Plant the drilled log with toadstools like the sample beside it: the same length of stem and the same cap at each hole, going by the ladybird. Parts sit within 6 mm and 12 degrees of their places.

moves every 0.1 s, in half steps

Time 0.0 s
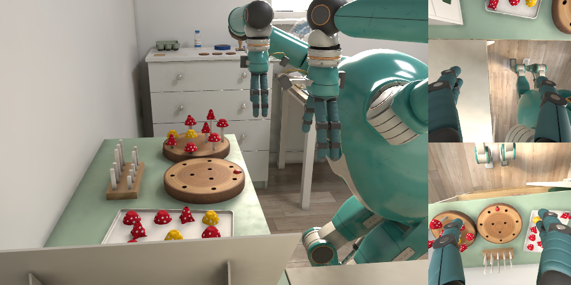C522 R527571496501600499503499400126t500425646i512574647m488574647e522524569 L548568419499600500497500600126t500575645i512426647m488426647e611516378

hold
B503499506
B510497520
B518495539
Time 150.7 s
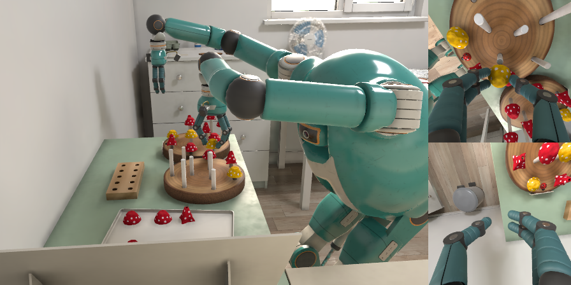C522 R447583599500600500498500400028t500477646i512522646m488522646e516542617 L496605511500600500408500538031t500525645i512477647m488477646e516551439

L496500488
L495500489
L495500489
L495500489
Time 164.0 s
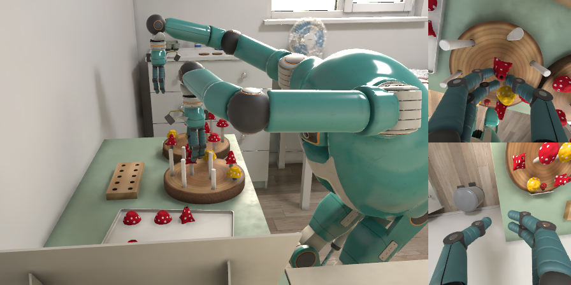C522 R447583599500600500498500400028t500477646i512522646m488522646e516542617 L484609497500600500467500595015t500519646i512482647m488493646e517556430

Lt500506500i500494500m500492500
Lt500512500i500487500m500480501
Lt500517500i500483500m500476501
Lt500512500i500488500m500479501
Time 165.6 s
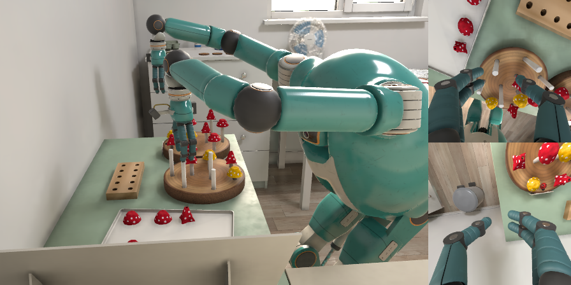C522 R447583599500600500498500400028t500477646i512522646m488522646e516542617 L475600476500600500462500592055t500537646i512465647m488465647e520551419

L448532378500488500500
L450536380500486500500
L450538380500484500500
L450538380499486502500
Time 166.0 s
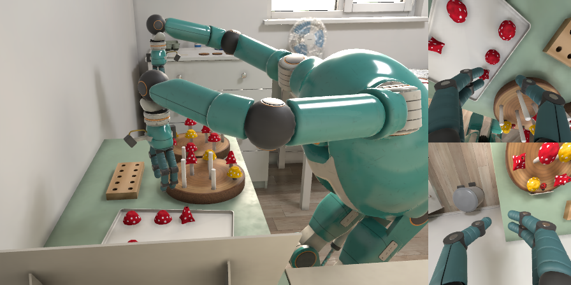C522 R447583599500600500498500400028t500477646i512522646m488522646e516542617 L464608450501600500453500588055t500537646i512465647m488465647e524555408

L451538382499488502500
L449538384502488501500
L455536390502490501500
L460530404499492502500
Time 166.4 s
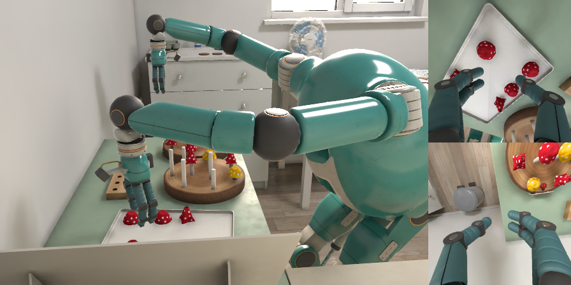C522 R447583599500600500498500400028t500477646i512522646m488522646e516542617 L454616426500600501446499584055t500537646i512465647m488465647e525559404

L472520432
L481512460499498502500
L491506484
L498502496
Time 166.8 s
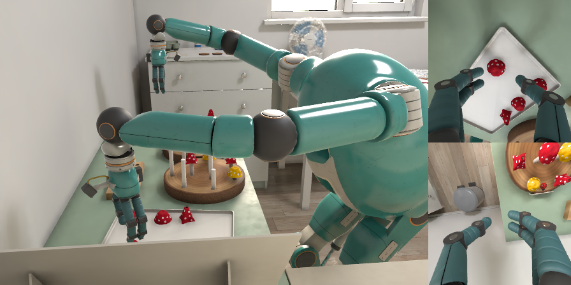C522 R447583599500600500498500400028t500477646i512522646m488522646e516542617 L451618418500600500444500583055t500537646i512465647m488465647e525560406

hold
hold
L502504497500498500500
L506510495
L506524495
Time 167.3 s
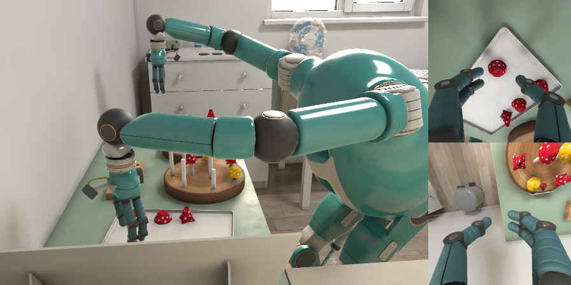C522 R447583599500600500498500400028t500477646i512522646m488522646e516542617 L451619417500600500444500583055t500537646i512465647m488465647e525561404

L503532495
L501538498
L500536500
L500526500
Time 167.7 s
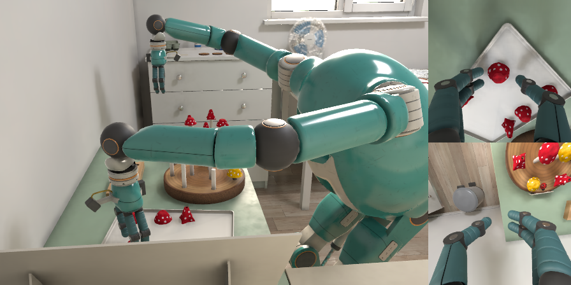C522 R447583599500600500498500400028t500477646i512522646m488522646e516542617 L452626417500600500444500583055t500537646i512465647m488465647e526565404

L500518500
hold
hold
hold
Lt500495500i500506500m500505500
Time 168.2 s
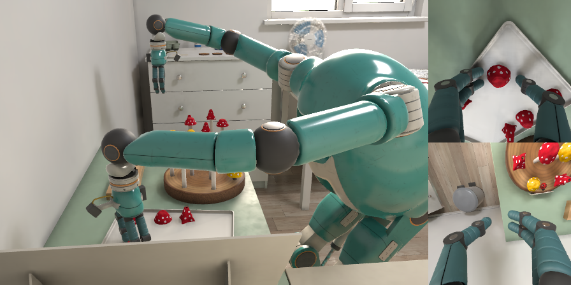C522 R447583599500600500498500400028t500477646i512522646m488522646e516542617 L452629417500600500444500583055t500537646i512465647m488465647e526566404

hold
Lt500494500i500506500m500505500
Lt500494500i500506500m500506500
Lt500494500i500506500m500506500
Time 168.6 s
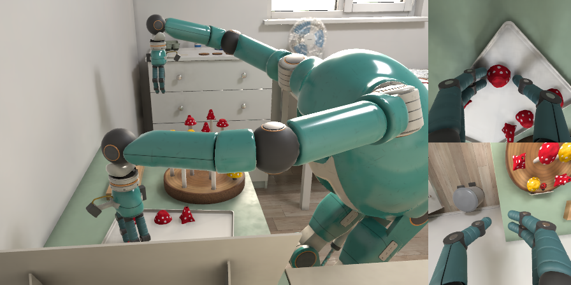C522 R447583599500600500498500400028t500477646i512522646m488522646e516542617 L452629417500600500444500583043t500530646i512471647m488470647e526566404

Lt500494500i500506500m500506500
Lt500494500i500506500m500506500
Lt500494500i500506500m500506500
Lt500499499i500501499m500506499
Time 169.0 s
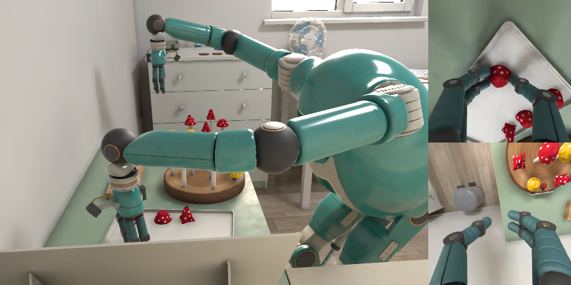C522 R447583599500600500498500400028t500477646i512522646m488522646e516542617 L452629417500600500444500583031t500525646i512477648m488476647e526566404

Lt500496498i500504498m500503499
Lt500494498
Li500503499m500501499
Lt500495499m500502499
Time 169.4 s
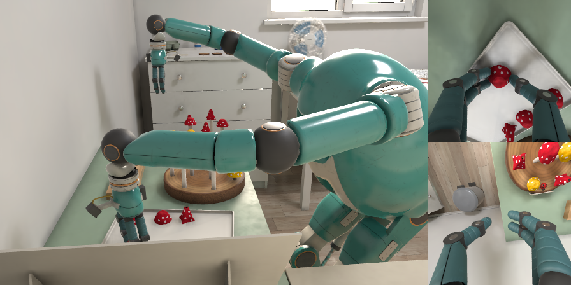C522 R447583599500600500498500400028t500477646i512522646m488522646e516542617 L452629417500600500444500583031t500525646i512477647m488477647e526566404

hold
Lm500503499
hold
hold
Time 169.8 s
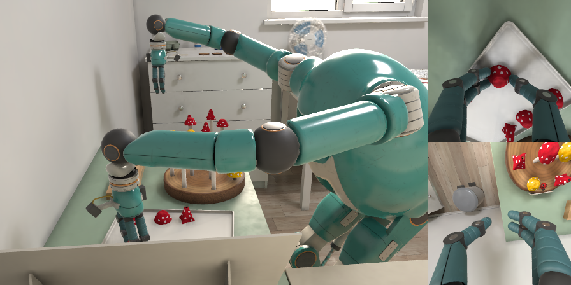C522 R447583599500600500498500400028t500477646i512522646m488522646e516542617 L452629417500600500444500583031t500524646i512477647m488476647e526566404

L500486503
L504468512
L512448542
L520440575498500499500
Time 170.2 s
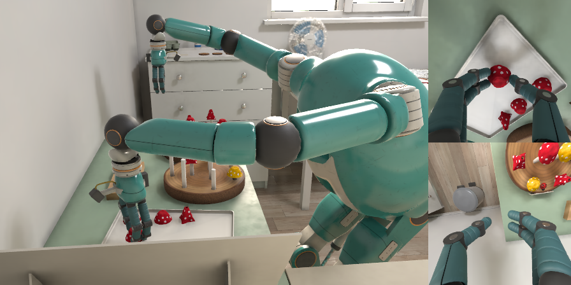C522 R447583599500600500498500400028t500477646i512522646m488522646e516542617 L453621423500600500444500583031t500524646i512477647m488476647e526563403

L528438600
L530442614
L531446619
L533450621
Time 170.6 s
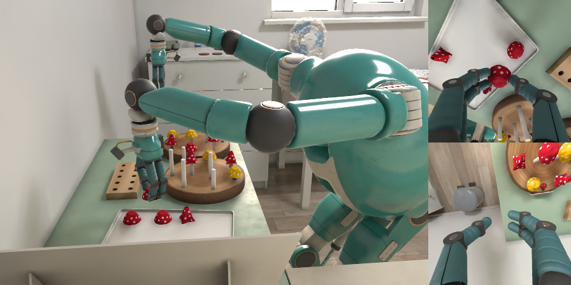C522 R447583599500600500498500400028t500477646i512522646m488522646e516542617 L460609447500600500444500583031t500524646i512477647m488476647e524557407

L533454623
L533456623
L532458622m500504499
L532460625
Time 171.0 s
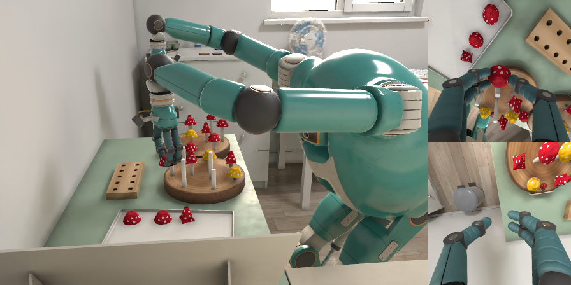C522 R447583599500600500498500400028t500477646i512522646m488522646e516542617 L467599474500600500444500583030t500524646i512477647m488477647e520552419

L534464626
L532468625
L532472625500500500500
L534478626
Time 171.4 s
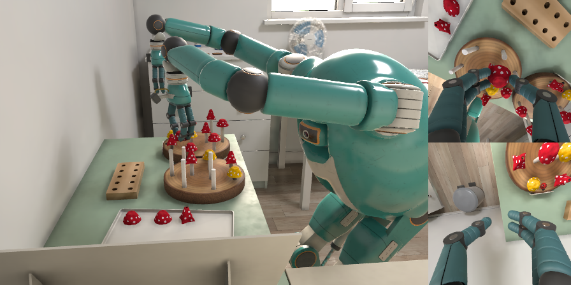C522 R447583599500600500498500400028t500477646i512522646m488522646e516542617 L474592501500600500444500583030t500524646i512477647m488477647e517547438

L531490617
L524506598
L515536562
L507562529
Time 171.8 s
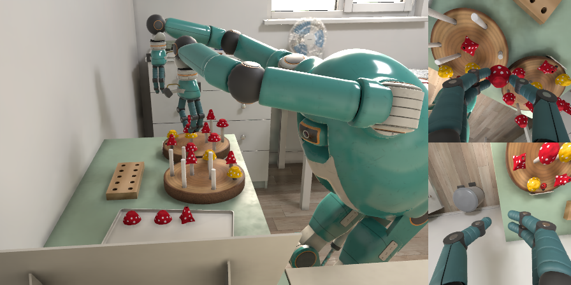C522 R447583599500600500498500400028t500477646i512522646m488522646e516542617 L479595518500600500444501583030t500524646i512477647m488477647e518547456

L500562507
L500546500
L500524500
hold
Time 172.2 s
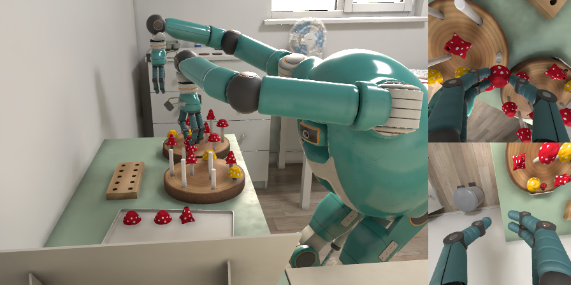C522 R447583599500600500498500400028t500477646i512522646m488522646e516542617 L479605519500600500444500583030t500524646i512477647m488477647e517552455

hold
hold
L498500496
L495500494
L490500493
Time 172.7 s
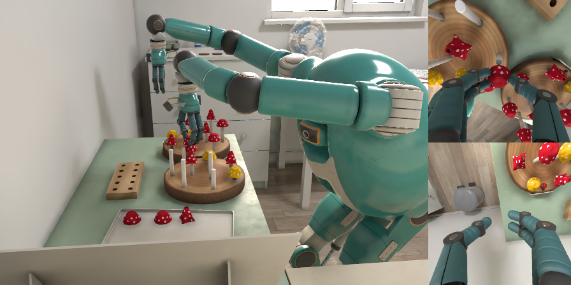C522 R447583599500600500498500400028t500477646i512522646m488522646e516542617 L479605519500600500444500583030t500524646i512477647m488477647e517553455

L490500493
L492500494
L491500491
L491502491
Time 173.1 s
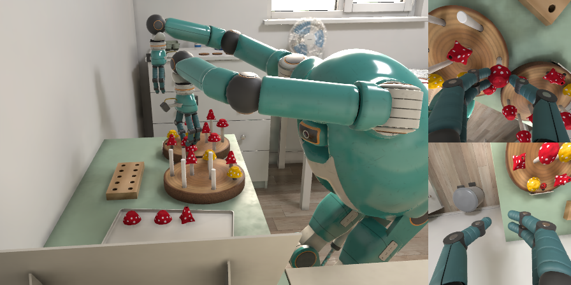C522 R447583599500600500498500400028t500477646i512522646m488522646e516542617 L476605517500600500444500583030t500524646i512477647m488477647e517553455

L490502493
L490502493
L492502494
L492502494
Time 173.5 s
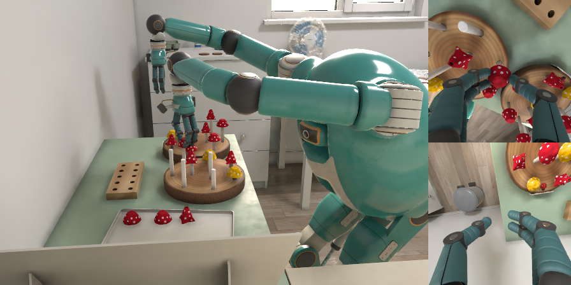C522 R447583599500600500498500400028t500477646i512522646m488522646e516542617 L474605515500600500444500583030t500524646i512477647m488477647e517553454

L493504495
L493506495
L497508498
L498510499
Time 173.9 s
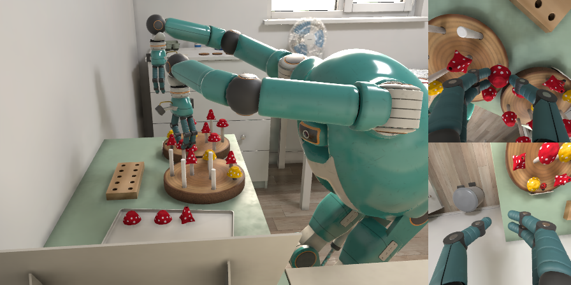C522 R447583599500600500498500400028t500477646i512522646m488522646e516542617 L473606515500600500444500583030t500524646i512477647m488477647e517553454

L500512500
L500512500
L500512500
L500512500
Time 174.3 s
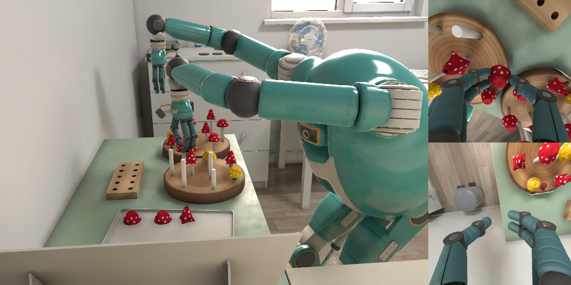C522 R447583599500600500498500400028t500477646i512522646m488522646e516542617 L473609515500600500444500583030t500524646i512477647m488477647e517555454

L500512500
L500510500
L500510500
L500510500
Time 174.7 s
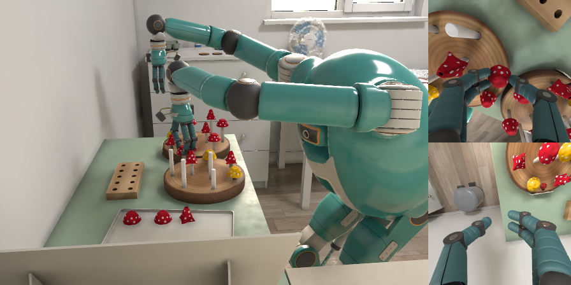C522 R447583599500600500498500400028t500477646i512522646m488522646e516542617 L473612515500600500444500583030t500524646i512477647m488477647e517556454

hold
hold
L500500500
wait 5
Lt500497500i500502500m500502500
Lt500500501i500501500m500501500
Lt500502500i500498500m500498500
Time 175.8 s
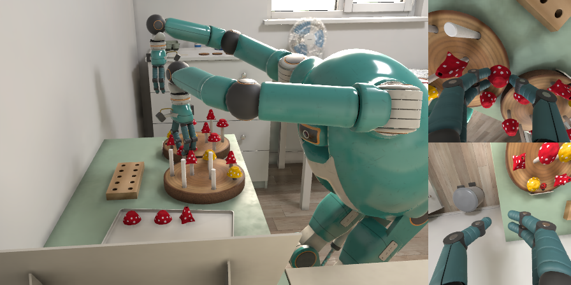C522 R447583599500600500498500400028t500477646i512522646m488522646e516542617 L473612515500600500444500583031t500525646i512477647m488476647e517556454

Lt500503500i500497500m500497500
Lt500504499i500496500m500496500
Lt500505500i500495500m500495500
Lm500497500
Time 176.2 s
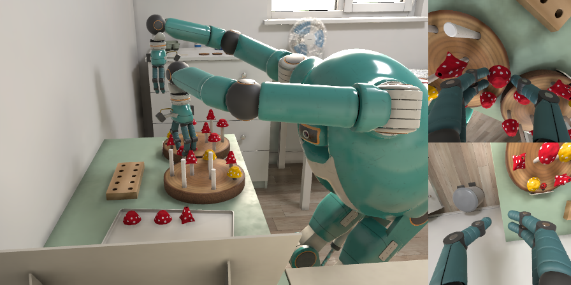C522 R447583599500600500498500400028t500477646i512522646m488522646e516542617 L473612515500600500444500583039t500529646i512473647m488472647e517556454

Lt500502500
hold
hold
L500490500
L500474500
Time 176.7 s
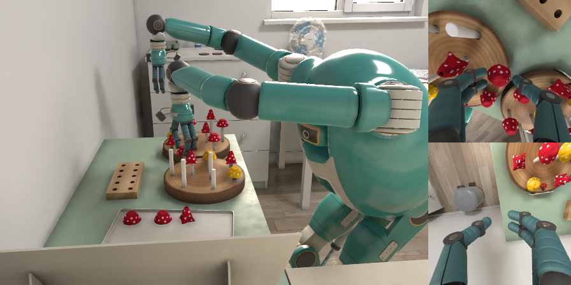C522 R447583599500600500498500400028t500477646i512522646m488522646e516542617 L473610515500600500444500583043t500531646i512471647m488471647e517556454

L502454490500504500500
L506434470500510500500
L508434440500526500500
L510450409500546500500
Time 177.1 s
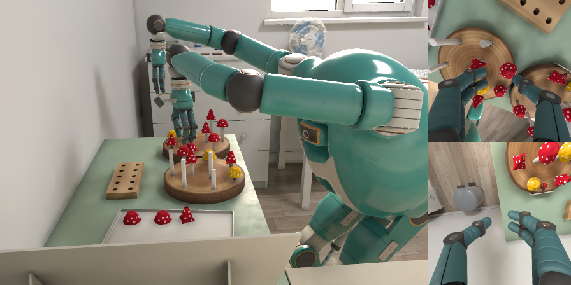C522 R447583599500600500498500400028t500477646i512522646m488522646e516542617 L474598506500600500456500590043t500531646i512471647m488471647e517550447

L512470392500562500500
L515488395500566497500
L514500403500568497500
L511508410500568500500
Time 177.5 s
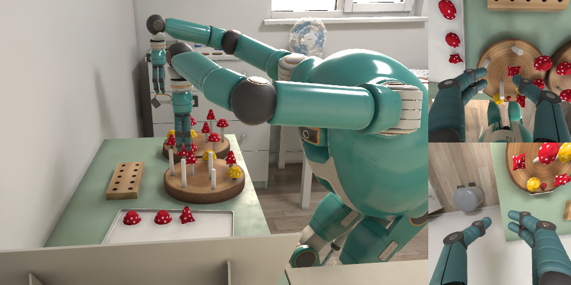C522 R447583599500600500498500400028t500477646i512522646m488522646e516542617 L477595484500600500503500600043t500531646i512471647m488471647e518549425

L510516409500568500500
L510526409500568497500
L511536408500568497500
L513546402500568500500
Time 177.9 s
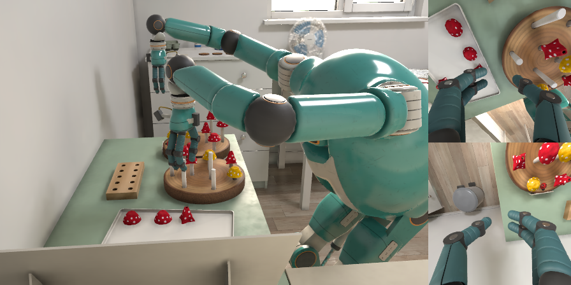C522 R447583599500600500498500400028t500477646i512522646m488522646e516542617 L479601466500600500546500589043t500531646i512471647m488471647e524554407

L513560402500562500500
L511572408500550500500
L508568430501536498500
L505550455500520500500
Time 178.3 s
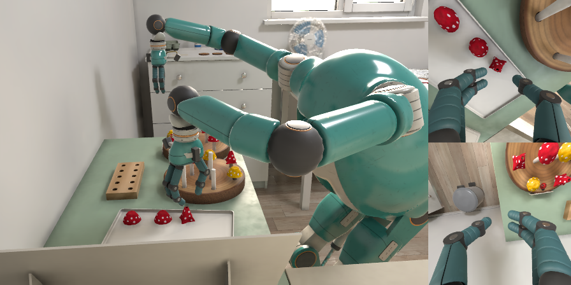C522 R447583599500600500498500400028t500477646i512522646m488522646e516542617 L482616446500600501576500565043t500531646i512471647m488471647e533561393

L502528477498508499500
L501512491
L500502500500502500500
hold
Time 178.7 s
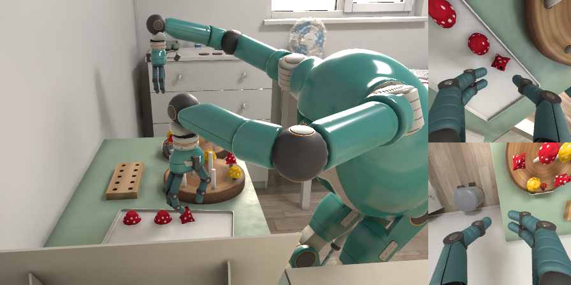C522 R447583599500600500498500400028t500477646i512522646m488522646e516542617 L482618444500600500578500563043t500531646i512471647m488471647e534563391

L500500500500500500500
L499508502t500494500i500505500m500505500
L496524502498504499500
L495536504t500494500i500505500m500505500
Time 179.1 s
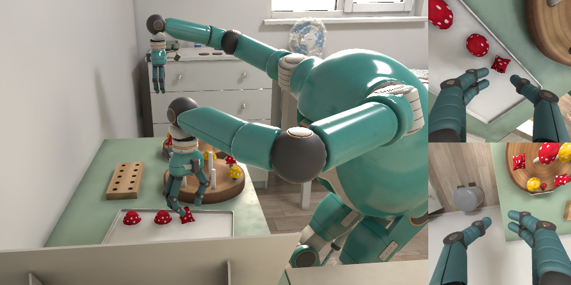C522 R447583599500600500498500400028t500477646i512522646m488522646e516542617 L481621445500600500579500561035t500526646i512474647m488475647e534564391

L496540502500502500500t500494500i500505500m500505500
L498532499t500494500i500505500m500505500
L500522500t500494500i500505500m500505500
L500512500t500494500i500505500m500505500
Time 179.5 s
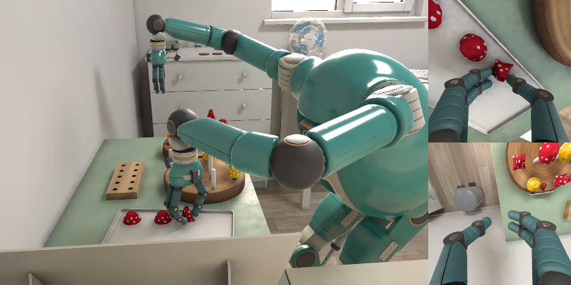C522 R447583599500600500498500400028t500477646i512522646m488522646e516542617 L481627445500600500579500561022t500519646i512480647m488480647e534568392

L500506500t500494500i500505500m500505500
Lt500499500i500501500m500505500
Lm500505500
Lt500500499m500505500
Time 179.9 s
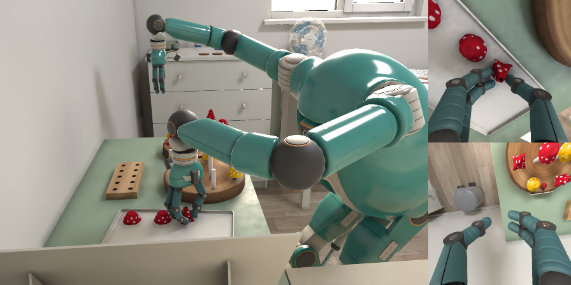C522 R447583599500600500498500400028t500477646i512522646m488522646e516542617 L481628445500600500579500561018t500518646i512480647m488485647e534568392

Lm500505500
Lm500506500
Lm500506500
Lm500506500
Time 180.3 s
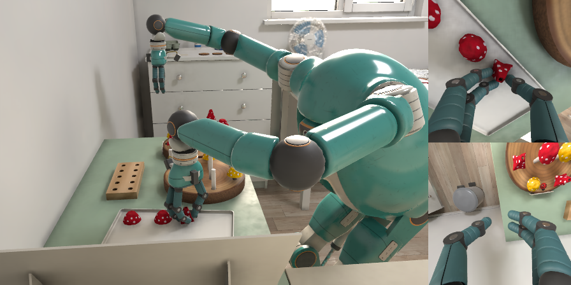C522 R447583599500600500498500400028t500477646i512522646m488522646e516542617 L481628445500600500579500561014t500518646i512480647m488493647e534568392

Lt500497499i500503499m500501499
Lt500495499i500504499m500501499
Lm500500499
Li500505499m500501499
hold
